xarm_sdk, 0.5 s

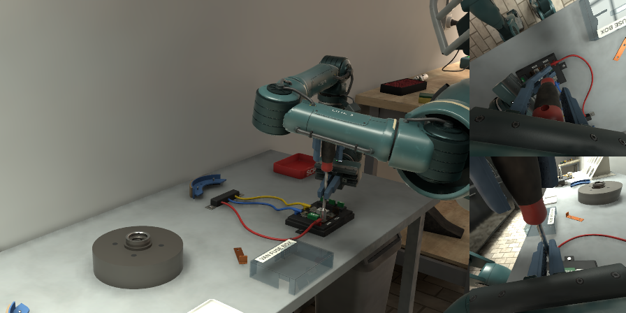R 378 35 101, -14 94 -30, 99 15 0, 6. L 378 31 196, 0 1 -100, 65 76 1, 46. Base. Camera -286 1294 652, 57 -76 -31, -80 -60 2
right.set_servo_cartesian([377.9, 34.8, 101.4, 179.5, -72.7, 98.8])
right.set_gripper_position(50)
left.set_servo_cartesian([378.0, 30.7, 196.1, 179.7, -0.2, 139.1])
left.set_gripper_position(358)
base.move(0.0, 0.0, 0.0)

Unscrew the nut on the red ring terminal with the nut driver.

right.set_servo_cartesian([378.0, 34.7, 101.4, 179.8, -72.8, 98.6])
right.set_gripper_position(55)
left.set_servo_cartesian([378.2, 30.5, 196.2, 179.8, -0.2, 109.0])
left.set_gripper_position(9)
base.move(0.0, 0.2, 0.0)
